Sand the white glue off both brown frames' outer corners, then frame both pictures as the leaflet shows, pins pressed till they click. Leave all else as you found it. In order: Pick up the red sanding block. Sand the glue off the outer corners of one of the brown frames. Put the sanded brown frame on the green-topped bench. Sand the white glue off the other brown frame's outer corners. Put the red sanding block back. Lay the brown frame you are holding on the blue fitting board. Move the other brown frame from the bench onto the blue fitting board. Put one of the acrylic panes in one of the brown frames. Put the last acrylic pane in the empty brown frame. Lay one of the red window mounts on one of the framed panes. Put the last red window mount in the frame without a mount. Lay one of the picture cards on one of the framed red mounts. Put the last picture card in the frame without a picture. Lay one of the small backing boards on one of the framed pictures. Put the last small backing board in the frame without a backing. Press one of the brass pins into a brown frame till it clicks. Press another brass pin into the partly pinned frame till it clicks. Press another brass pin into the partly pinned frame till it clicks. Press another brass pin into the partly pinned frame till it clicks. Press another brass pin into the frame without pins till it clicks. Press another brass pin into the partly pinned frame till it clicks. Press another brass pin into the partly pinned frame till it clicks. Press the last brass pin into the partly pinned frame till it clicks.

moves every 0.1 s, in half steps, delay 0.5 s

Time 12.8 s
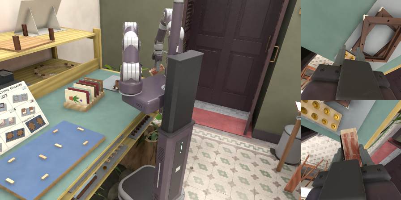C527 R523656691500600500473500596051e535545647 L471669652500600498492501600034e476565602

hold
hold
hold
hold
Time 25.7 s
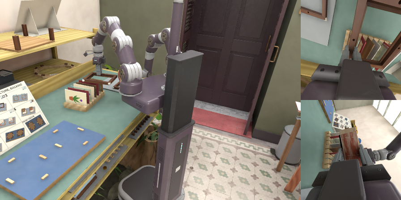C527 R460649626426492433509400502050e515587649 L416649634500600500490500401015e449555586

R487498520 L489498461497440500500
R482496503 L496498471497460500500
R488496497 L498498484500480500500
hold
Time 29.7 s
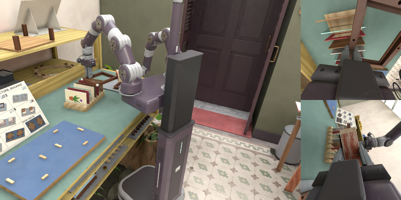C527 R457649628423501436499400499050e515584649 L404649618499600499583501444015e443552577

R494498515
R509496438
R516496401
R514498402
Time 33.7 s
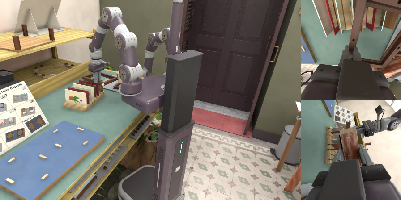C527 R458650626420499440501400501050e515584648 L422649598500600499553501585015e454540565

R479500585
R494498515
R509496438
R515496399
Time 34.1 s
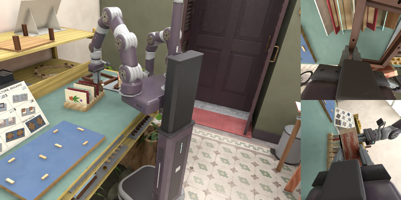C527 R459649615419499441501400501050e514582641 L422649597499600500552500586015e454540565

R515496406
R500498480
R485498554
R476498592
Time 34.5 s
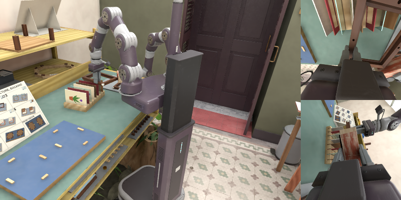C527 R458650626420499440501400501050e515584648 L422649598500600500553501585015e454540565

R479498585
R494498515
R509498441
R516496401
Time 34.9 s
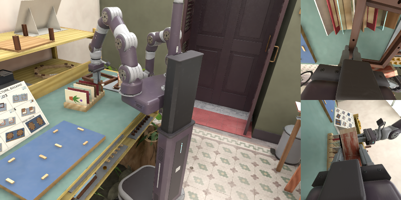C527 R460650615419499441501400501050e514582641 L422649597499600500552500585015e454540565

R514498408
R499498478
R485498554
R478498594
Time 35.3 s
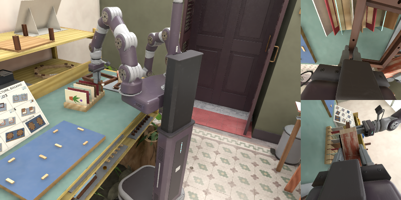C527 R458650626420499440501400501050e515584648 L422649598500600500553501585015e454540565

R479500585
R492498513
R509496438
R516496401
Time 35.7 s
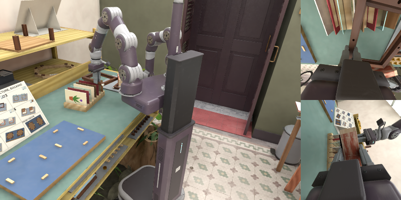C527 R460650615419499441501400501050e514583641 L422649597499600500552500586015e454540565

R514498408
R499498478
R485498554
R476498592
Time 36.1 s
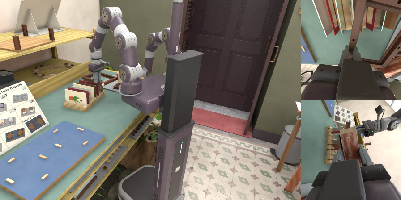C527 R457650626420499440501400501050e515584648 L422649598500600500553501585015e454540565

R478498591
R485498556
hold
hold
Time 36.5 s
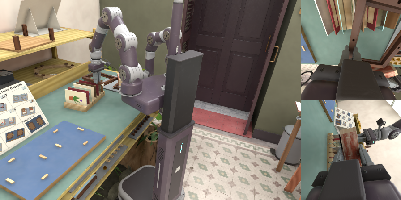C527 R459650616419499441501400501050e514583641 L422649597499600500552500586015e454540565

hold
R510498503 L514498499500492497500
R520498507 L527498503499476498500
R517498510 L538496507500450500500
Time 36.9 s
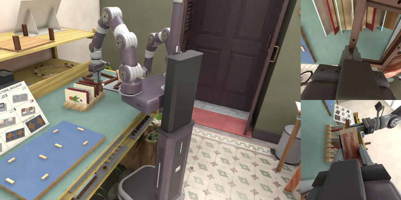C527 R456650631421499439501400501050e515585649 L422649598499600500552500585015e454540565

R508498514 L548498511500428500500
R499498516 L552498519500416500500
R496498515 L550498527500410500500
R498498517 L547498537502408499500
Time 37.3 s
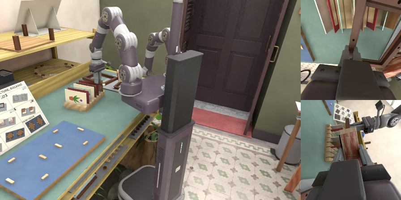C527 R457650631420499441501400501050e516585649 L424649597500600500547500588015e454540565

R498498517 L542498543502410499500
R499498516 L532498546501412502500
R497498512 L522498546501420502500
R489498506 L515498536502438499500
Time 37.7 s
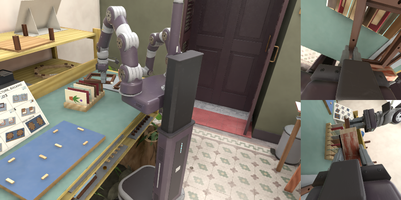C527 R458650635420499441501400501050e517585651 L434649601500600499494501600015e459539566

R483498498 L506498525502460499500
R488498494 L503498510501480502500
hold
hold
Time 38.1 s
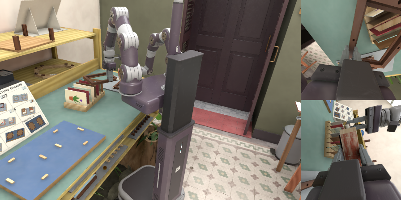C527 R458650639419499441501400501050e518586653 L442649611500600499433500574015e463540570

hold
R499496488
R505498454
R513498413498502501500
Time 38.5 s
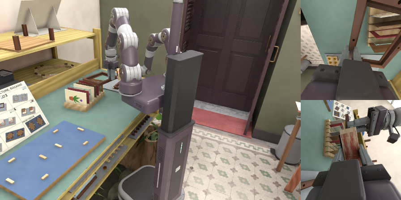C527 R455650639420499441501400501050e516587653 L443649616500600500416500554015e463541574

R519496384
R517496382
R504496475
R486498555
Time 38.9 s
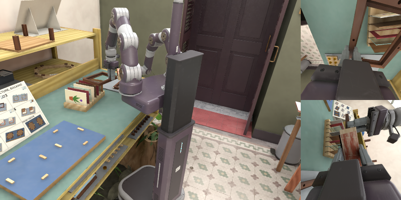C527 R456650638419499441501400500050e516586652 L443649615501600499416501555015e463541574

R478500591
R479500583
R494498515
R508496440
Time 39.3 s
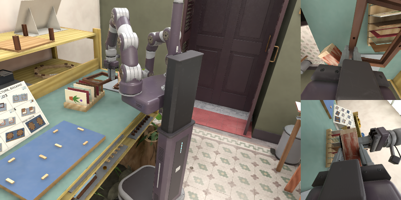C527 R459649620419499442501400501050e515583644 L443649615500600500417501555015e463541574

R516494401
R515496406
R501498477
R485498554
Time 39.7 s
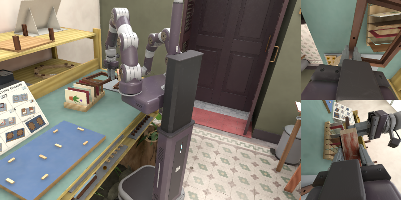C527 R455650636420498440501400502050e515586651 L443649616500600500416500554015e463541574

R476498592
R479498585
R494498515
R508496437 L505496494
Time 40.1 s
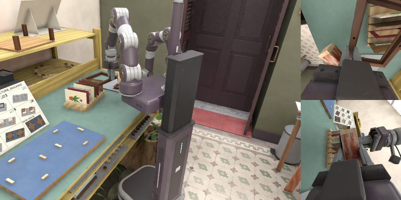C527 R458650620418499442501400501050e515583644 L443649615500600500416500554015e463541574

R515494399
R514496408
R499498478
R485498554
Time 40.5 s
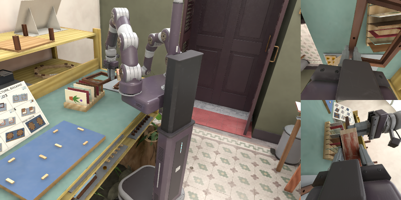C527 R455650637420498440501400501050e515586651 L442649616499600500415499553015e464541574

R478500591
R479498585
R492496516
R508496440
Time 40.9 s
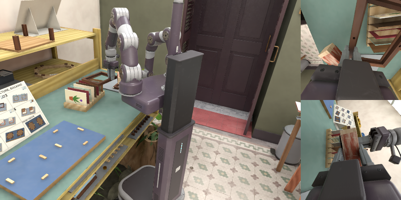C527 R458650620418499442501400501050e514583644 L443649615499600500416499554015e463541574

R515496399
R514496405
R501498477
R485498554
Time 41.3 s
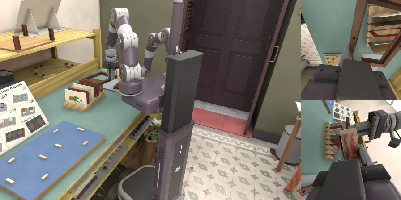C527 R455650636420498440501400501050e515586651 L442649616499600500415499553015e463541574

R476498592
R478498584
R492496516
R508496440
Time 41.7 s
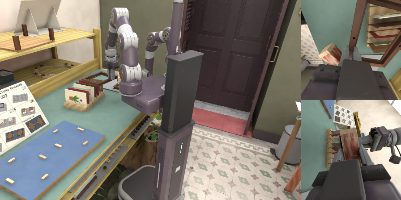C527 R458650620418499442501400501050e514583644 L442649615499600500416499554015e463541574

R515494399
R515496399
R508498437
hold
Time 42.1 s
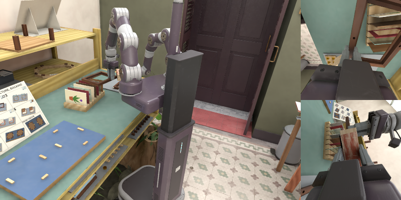C527 R455650636420499440501400501050e515586651 L442649616499600500415499553015e463541574

R498498494
hold
R501496494
R512496496
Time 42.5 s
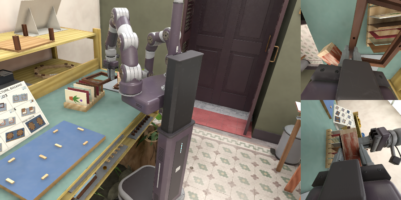C527 R458650618418499442501400501050e514583644 L442649615499600500416500554015e463541574

R527498500
R548500507
R564498512
R570498513
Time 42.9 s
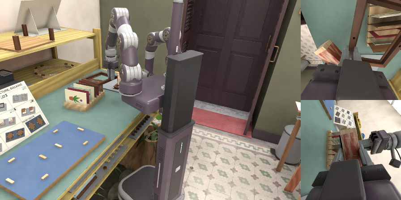C527 R458650618418499442501400501050e514583643 L442649616499600500416500554015e463541574

R567498510
R553498508
R538500507500500500500
R513504518504508495500
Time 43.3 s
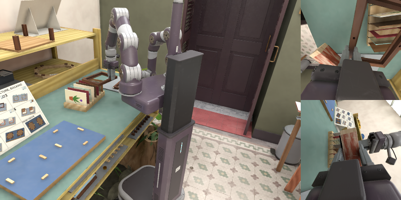C527 R466650619419499442501400501050e518583645 L443649616500600500416500554015e463541574

R493510535510518490500 L502498496
R479520565518532484500 L508498487501510502500
R473526595523546478500 L514498475501526502500
R479528615524554472500 L523498458500544500500
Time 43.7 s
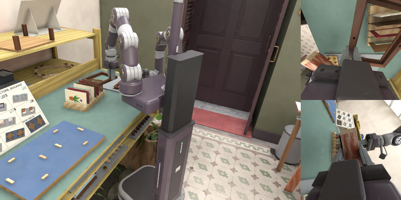C527 R478650622419498442501400501050e528582649 L443649616500600500416500555015e463541574

R490526627525558469500 L530500443497560500500
R505522634525562467500 L528500437500572500500
R519518636522562466500 L522498436500576500500
R536512633518562464500 L513498440499578498500
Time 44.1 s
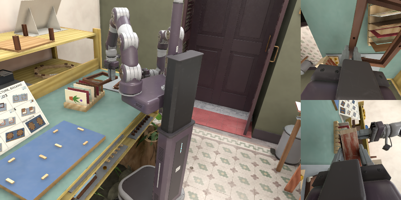C527 R476653633410511457492401493050e532580650 L444649614500600501419500559015e464541573

R553508628513562463500 L503500450497576500500
R567504620508564464500 L493502458500578500500
R579500610504564465500e500464480 L485500466500578500500e500496487
R589500593495564464500e499464486 L478500474500578500500e490498493
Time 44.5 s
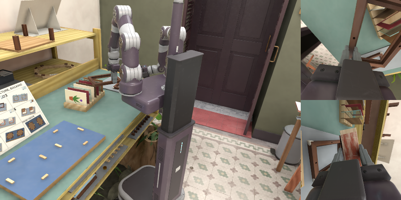C527 R475659661407536501464408485050e534572646 L450650603500600501456499590015e467537567

R594502572486562468500 L474500485500576500500e486498501
R593502551477562472500e497470492 L470500493500578500500e493500500
R585502527469560478500 L468500501501578502500
R570500503459554485500 L470502507503578500500
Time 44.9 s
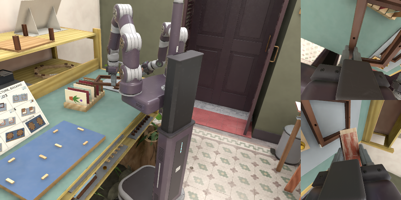C527 R486662688429556543438422500050e535565641 L450650593500600500513500599015e468535560

R555496484451548491500 L472504516502578499500
R545492469446546495500 L473510525500578500500
R537484463445544496500 L475518531501578502500
R533476458445542493500 L480526537503578500500
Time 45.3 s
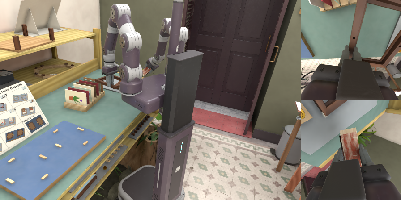C527 R506663702467575557431440540050e535558639 L444651590500600499566500575015e466535560

R528470457450538493500 L484532542502578499500
R521474465462528493500 L491534544502576499500
R514480475474518495500 L497534547504576499500
R508488487488510497500 L504532549504576499500
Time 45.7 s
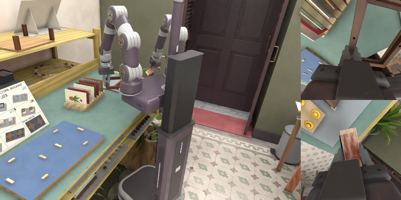C527 R517662699490594534449466579050e536553639 L438653595500600498597500526015e461538563

R502494493 L511532549502576499500
L519532548502576499500
L524532549502578499500
L531530545502578499500
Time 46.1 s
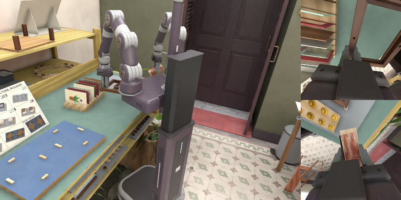C527 R522657691499600504470496595050e536550642 L434660605500600498594499467015e456544573

L538530541503576498500
L543530538502576496500
L545528531500576497500
L548530524502572499500
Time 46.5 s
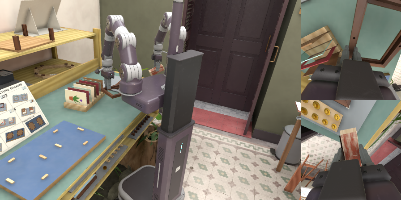C527 R522656690500600500473500596050e536549642 L437668616500600498560499420015e455552582

L546532518502566499500
L536536511500552497500
L524538505500534497500
L513534500502516499500
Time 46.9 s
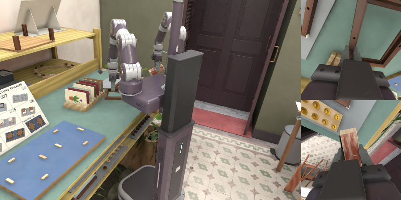C527 R523656690500600500473500596050e536549642 L445675626500600498506499400015e459559591

L503524498500504500500
hold
L499500496
hold
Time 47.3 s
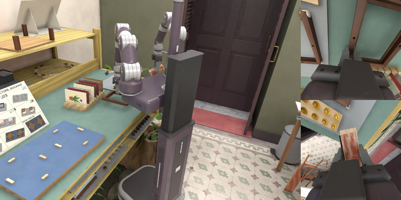C527 R523656690500600500473500596050e536549642 L454683630500600499462499408015e464565597

hold
hold
hold
hold
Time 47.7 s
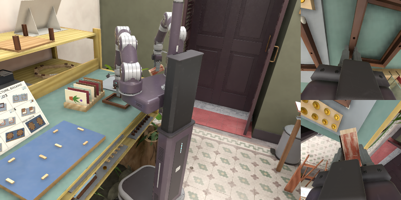C527 R522656690500600500473500596050e536549642 L455687630500600499458499409015e464569599

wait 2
R499496496 L500500497
L500506497
L500508497
L500508497
L500510497
L502510496
L502508496
L499508496
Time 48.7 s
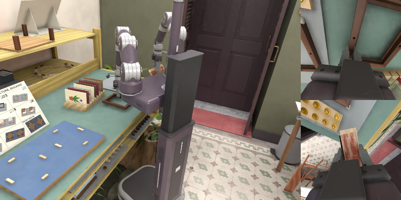C527 R522656690500600500473500596050e536549642 L455688630500600499458499409015e464570599

L500498497
hold
L499498498
hold
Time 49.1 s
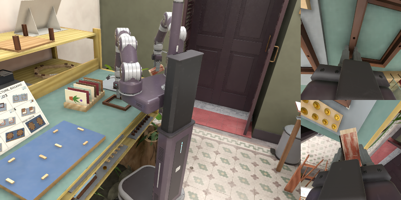C527 R522656690500600500473500596050e536549642 L455691630500600499458499409015e464572600

hold
hold
L499498496500500500518
hold
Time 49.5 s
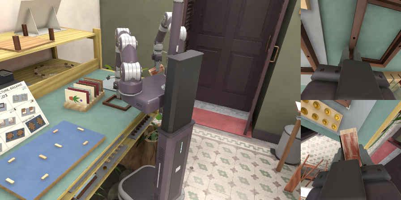C527 R522656690500600500473500596050e536549642 L455691630500600499458499409015e464572600

L500498497
hold
L500496497
L500484497
L500470497
